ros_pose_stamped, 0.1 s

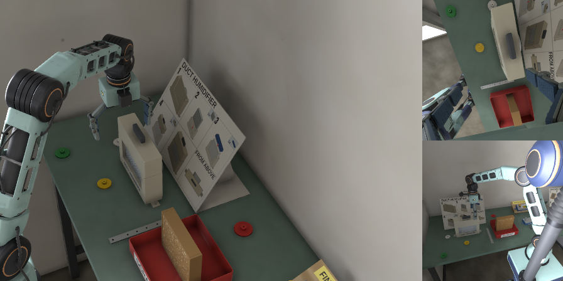R 441 327 285, 1 1 -100, 100 0 1, 138. Base. Camera 20 -939 1507, 35 63 -69, 89 -45 5
pose: {position: {x: 0.4411, y: 0.3274, z: 0.2849}, orientation: {x: -0.707, y: -0.707, z: -0.007, w: 0.000}}
gripper: {position: 0.1380}
base: {forward: 0.0000, left: 0.0000, turn_left: 0.000}

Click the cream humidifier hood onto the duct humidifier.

pose: {position: {x: 0.4398, y: 0.3260, z: 0.2839}, orientation: {x: -0.706, y: -0.708, z: -0.001, w: 0.001}}
base: {forward: 0.0001, left: 0.0000, turn_left: 0.000}
